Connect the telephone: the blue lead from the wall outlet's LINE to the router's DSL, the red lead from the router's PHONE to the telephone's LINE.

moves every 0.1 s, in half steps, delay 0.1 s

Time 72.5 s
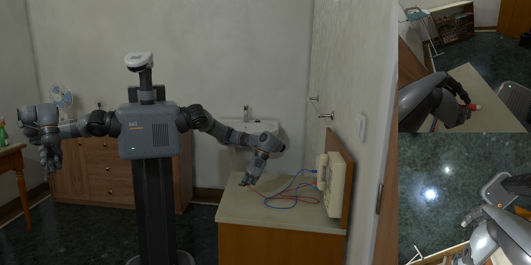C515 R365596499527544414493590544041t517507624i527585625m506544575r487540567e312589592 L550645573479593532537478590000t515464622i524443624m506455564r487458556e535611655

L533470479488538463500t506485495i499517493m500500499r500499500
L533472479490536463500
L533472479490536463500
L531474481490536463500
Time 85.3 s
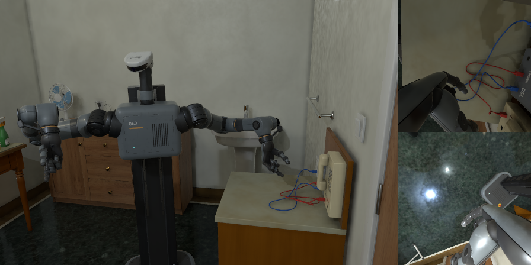C515 R365596499527544414493590544041t517507624i527585625m506544575r487540567e312589592 L588627567550541424530409470041t517493624i527415625m506456575r487460567e527601667

hold
hold
hold
hold
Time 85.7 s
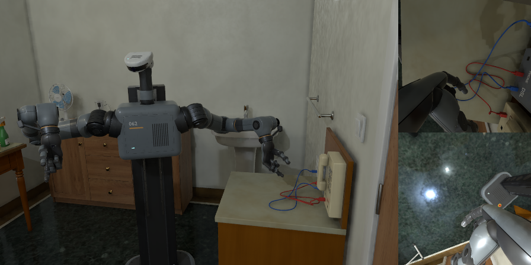C515 R365596499527544414493590544041t517507624i527585625m506544575r487540567e312589592 L588627567550541424530409470041t517493624i527415625m506456575r487460567e527601667

done
